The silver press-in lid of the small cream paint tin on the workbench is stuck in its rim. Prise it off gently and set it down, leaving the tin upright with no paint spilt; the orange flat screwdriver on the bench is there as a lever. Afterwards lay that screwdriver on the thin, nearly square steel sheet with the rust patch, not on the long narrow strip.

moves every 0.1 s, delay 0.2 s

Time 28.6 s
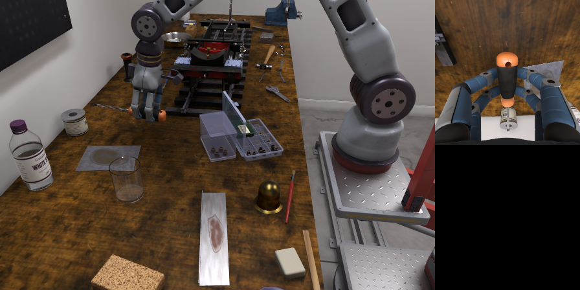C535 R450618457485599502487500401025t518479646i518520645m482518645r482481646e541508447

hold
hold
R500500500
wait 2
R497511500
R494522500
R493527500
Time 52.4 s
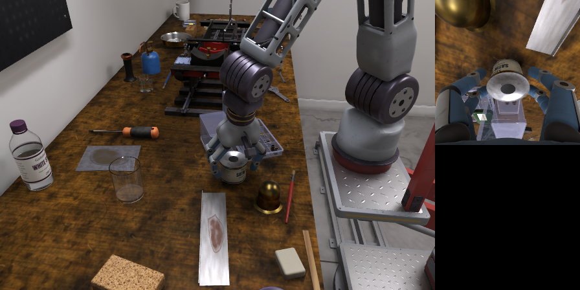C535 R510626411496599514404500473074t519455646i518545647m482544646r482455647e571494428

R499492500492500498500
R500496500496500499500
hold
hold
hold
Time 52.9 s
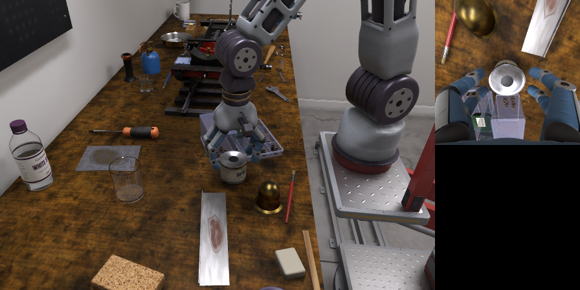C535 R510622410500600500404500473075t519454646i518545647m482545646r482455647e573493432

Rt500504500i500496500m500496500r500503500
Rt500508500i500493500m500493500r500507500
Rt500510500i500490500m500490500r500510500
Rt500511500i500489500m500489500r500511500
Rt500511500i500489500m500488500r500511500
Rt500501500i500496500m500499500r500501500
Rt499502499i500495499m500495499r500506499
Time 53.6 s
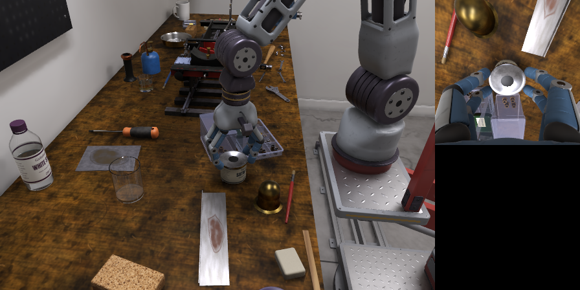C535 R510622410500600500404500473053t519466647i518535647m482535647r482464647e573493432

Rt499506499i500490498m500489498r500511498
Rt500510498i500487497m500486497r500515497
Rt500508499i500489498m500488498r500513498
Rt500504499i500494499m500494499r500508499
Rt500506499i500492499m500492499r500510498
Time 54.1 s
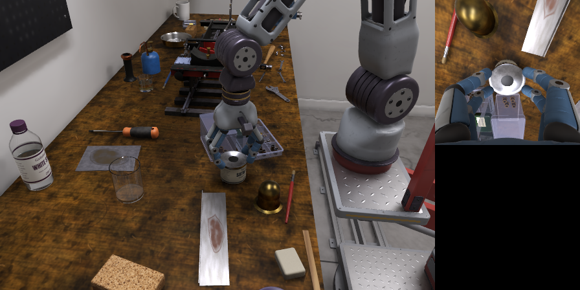C535 R510622410500600500404500473048t519468646i518532646m482532646r482466646e574493432

Rt500505500i500492499m500492499r500510499
Rt500506499i500491498m500490498r500511498
Rt500506499i500489498m500489498r500513498
R500503500t500507499i500488498m500488498
R500500500
R497492498500499500500
R492480495500497500500
R481478488500492500500
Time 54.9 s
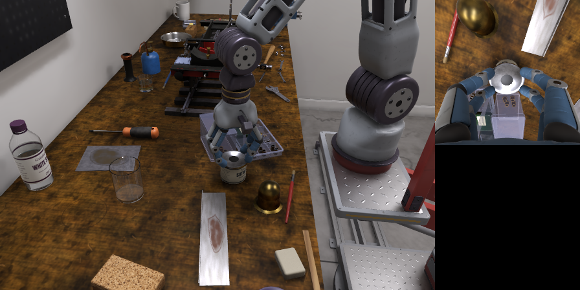C535 R509620410500600500404500473042t519471646i518529646m482530646r482468647e574493432

R468487481500487500500
R458497477500483500500
R456499480500481500500
R460500489500481501500
R464500500500482501500
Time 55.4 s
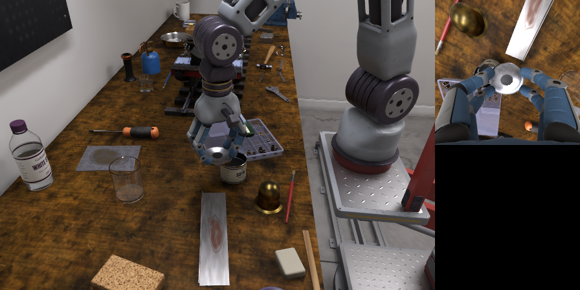C535 R495614402500600500411500454042t519471646i518529646m482530646r482468647e565496428

R469500514500482500500
R474500527500481500500
R478500538500481501500
R480501544500482501500
R483511542500484500500
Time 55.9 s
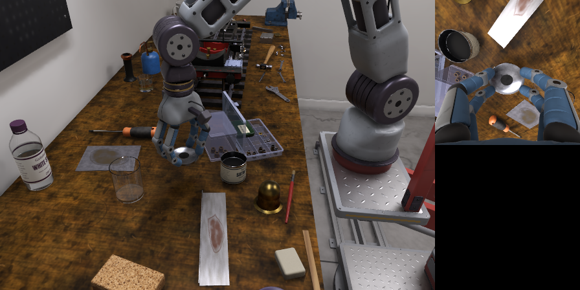C535 R478614410500600500434500425042t519471646i518529646m482530646r482469647e555500429

R489527531500488500500
R494538518501493500500
R498540507
R499534502
R500525500
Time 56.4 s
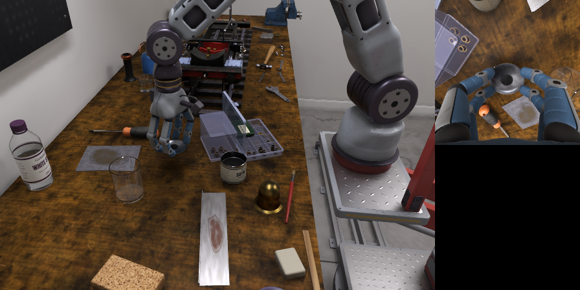C535 R472628424500600500449500414042t519471646i518529646m482530646r482469647e545505434

R500516500
R500510500
R500505500
hold
hold
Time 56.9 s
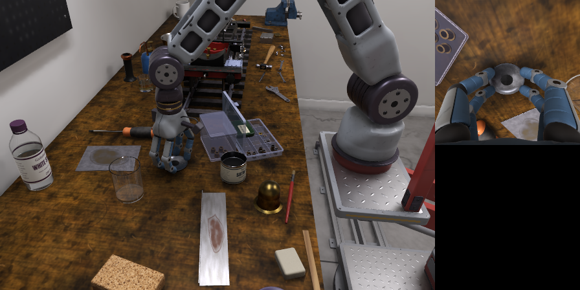C535 R472635424500600500449500414042t519471646i518529646m482530646r482469647e541508433

R500500500
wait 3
Rt500506498i500489497r500513497
Rt500503499i500494498m500494498r500508498
Rt500498500i500501500m500501500r500501500
Rt500495500i500504500m500504500r500498500
Ri500505501
Rt500495501r500497500
Rt500498500
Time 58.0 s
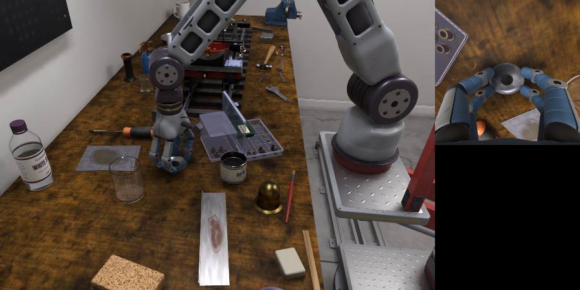C535 R472635424500600500449500414048t519467646i518532646m482532646r482468647e541508433

Rr500499500
Rt500501500i500502500
hold
Ri500502500
R500495500i500502500
R499481501
R496468505500498500500i500501500
R487461515500494500500i500499500
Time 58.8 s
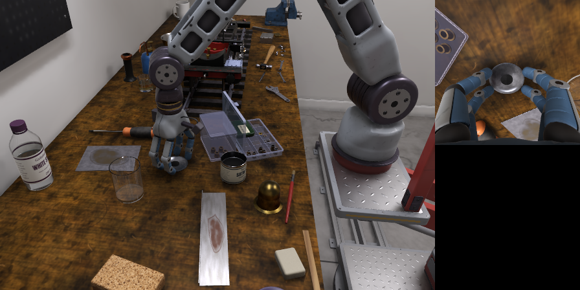C535 R472632424500600500449500414052t519466647i518535647m482533646r482466646e542507433

R479467525500491500500
R471478534500488500500
R467490539500486500500
R465496542500486500500
R466497541500486500500
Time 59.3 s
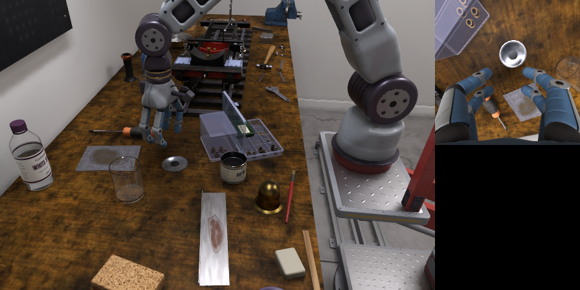C535 R461618438500600500464500407052t519466647i518534647m482533646r482466646e542507440

R469498537501487500500
R474498531501489500500
R482498522500492500500
R488499514500495501500
R493499508
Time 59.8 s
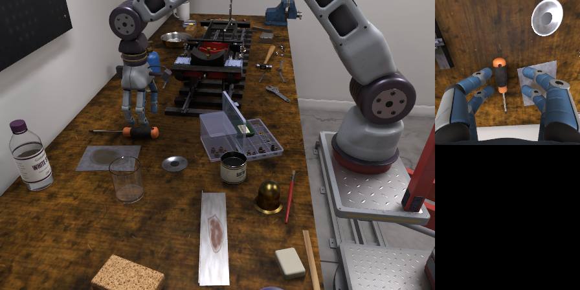C535 R446617455501600500485500401052t519466647i518534647m482533646r482466646e531515447

R496500504501499500500
R499500501500499500500
hold
R500500500
hold
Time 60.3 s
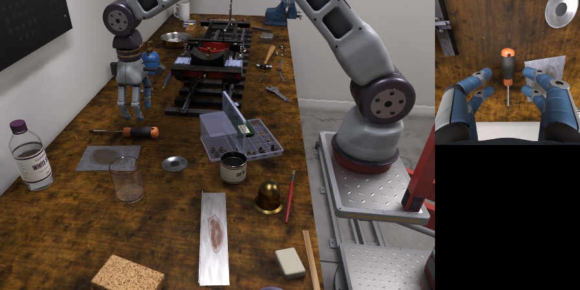C535 R444617457500600500488500401052t519466647i518534647m482533646r482466646e530516448

R500505500t500502500i500498500m500498500r500502500
R499517499500501500500t500504499i500495499m500495499r500505499
R499529499500502500500t500501500i500499500m500500501r500501500
R499534499m500500501r500501500
R500529500i500501501
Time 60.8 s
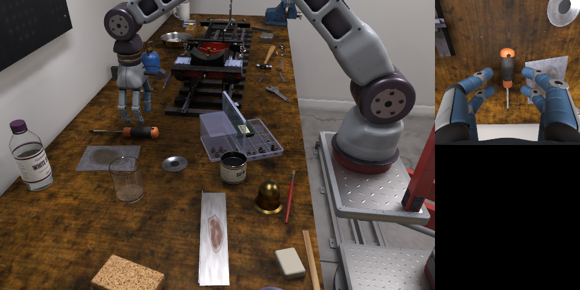C535 R444623457500600500486500401046t519469646i518531646m482531646r482469646e528519449

R500523500
R500515500
R500510500
R500505500
hold
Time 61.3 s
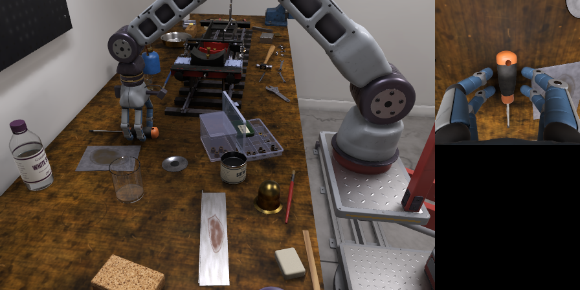C535 R444634457500600500486500401048t519468646i518532647m482532647r482469646e524522449

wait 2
Rt500503500i500496499m500497499r500502500
Rt500506500i500493499m500493499r500506500
Rt500509500i500490500m500490500r500509500
Rt500510500i500489500m500489500r500511500
Rt500502500i500497500m500497500r500503500
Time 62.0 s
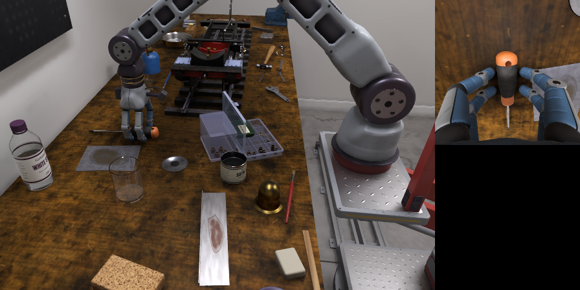C535 R444635457500600500486500401036t519474647i518526646m482526646r482474646e524522449

Rt500507498i500490497m500491497r500510497
Rt500514495i500480492m500482493r500518493
Rt500519493i500475489m500477490r500524490
Ri500476490r500522491
hold
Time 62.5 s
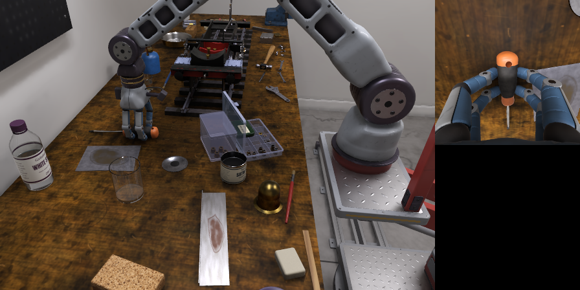C535 R444635457500600500486500401027t519478646i518521646m482519645r482480645e524523449

Rm500480492
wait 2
R499485498
R498469495
R492461485500498500500
R486467473500495500500
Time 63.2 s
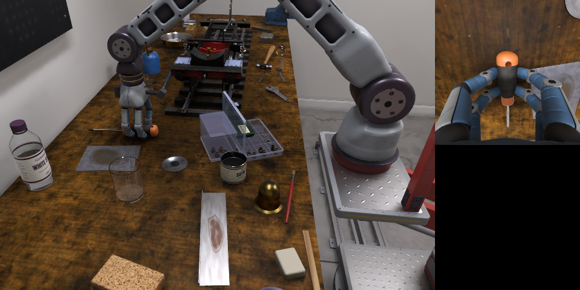C535 R444629456500600500486500401026t519478646i518521645m482519645r482481645e526520448

R481478461500493500500
R479491455500492500500
R478506456500492500500
R481514462500493500500
R488525477
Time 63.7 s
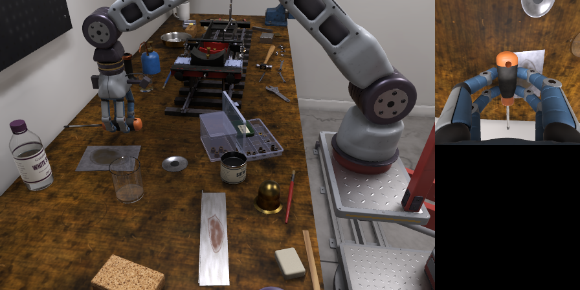C535 R433621436500600500499500400026t519478646i518521645m482519645r482481645e522524439

R495531491
R500528500
R501520500
R500511500
R499507500
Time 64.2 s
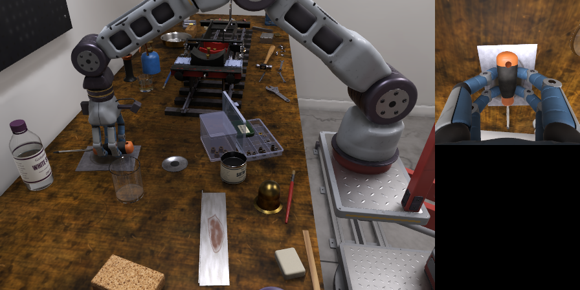C535 R431633432500600500501500400026t519478646i518521645m482519645r482481645e517531436

hold
hold
hold
Rt500509497i500488497m500490497r500511497
Rt499500500i500499500m500499500r500501500
Rt500499500i500501500m500501500r500499500
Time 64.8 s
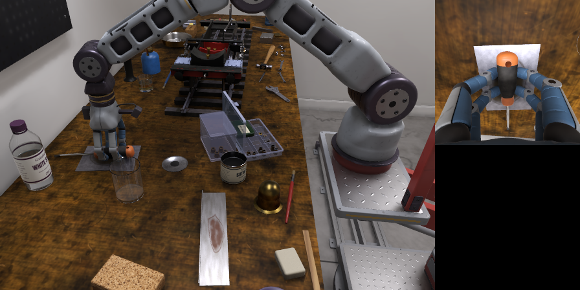C535 R431634432500600500501500400027t519478646i518521645m482519645r482481645e516531436

hold
Rt501500500
Rt500499500i500501500m500501500r500499500
Rt500495500i500505500m500505500r500495500
Rt499491499i500510500m500511500r500489500
Rt500494500i500507501m500509501r500491501
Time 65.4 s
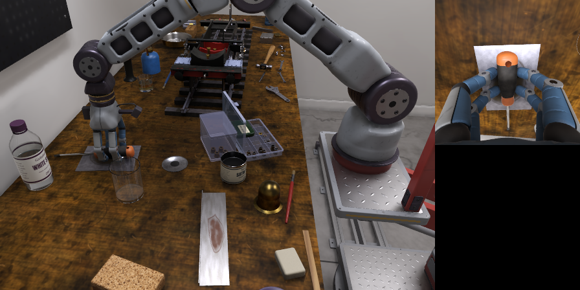C535 R431634432500600500501500400034t519475647i518524646m482522645r482477646e516531436

Rt500497500m500506501
Ri500501500
hold
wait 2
R503484500
R507466501
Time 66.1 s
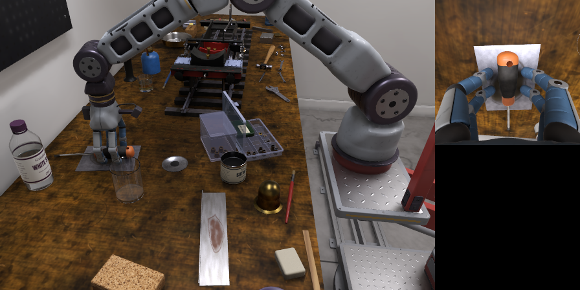C535 R431634432500600500501500400047t519468646i518531646m482531646r482469647e516531436

R514452501
R520452501
R527454501
R531462502
R526474502
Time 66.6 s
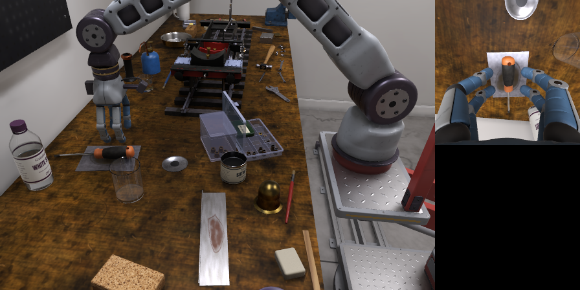C535 R441611432500600500501500400047t519468646i518531646m482531646r482469647e528518437

R519484501
R511492500
R507494500
R503498500
hold
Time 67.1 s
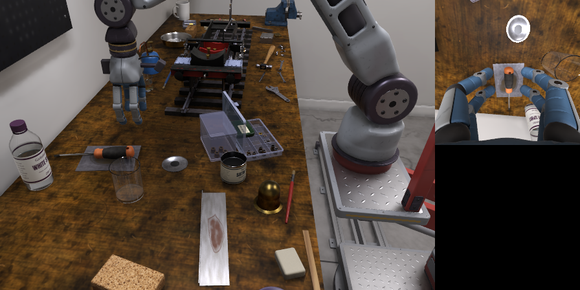C535 R449605433500600500501500400047t519468646i518531646m482531646r482469647e537510437

hold
hold
hold
hold
hold
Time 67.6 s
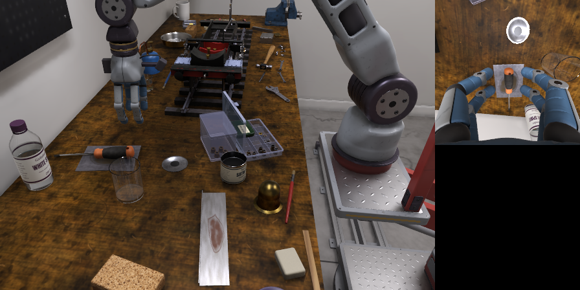C535 R449605433500600500501500400047t519468646i518531646m482531646r482469647e537510437

hold
hold
hold
hold
hold
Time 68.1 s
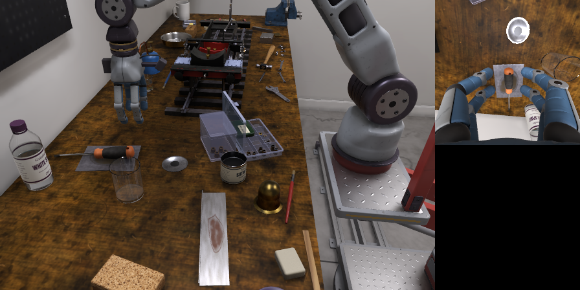C535 R449605433500600500501500400047t519468646i518531646m482531646r482469647e537510437

done
